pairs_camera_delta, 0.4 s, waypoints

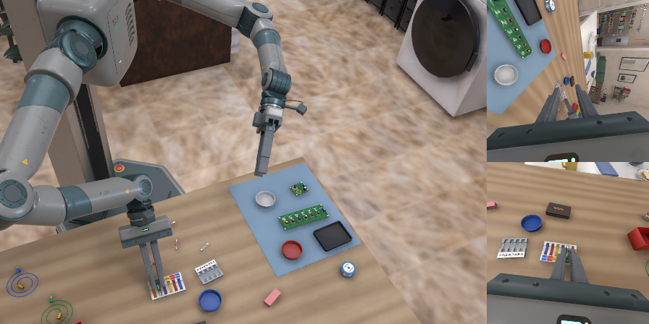R -226 316 1263, 19 97 15, -94 23 -27, 11. L 48 23 1319, -18 96 -21, 16 -18 -97, 39. Camera 1192, 6 -66 -75

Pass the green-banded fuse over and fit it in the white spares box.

R: position x=+2 y=-13 z=-16 rotation rx=+1.2 ry=-0.5 rz=+0.5 grip=+29 | L: position x=+0 y=+0 z=+0 rotation rx=-0.1 ry=+0.1 rz=-0.1
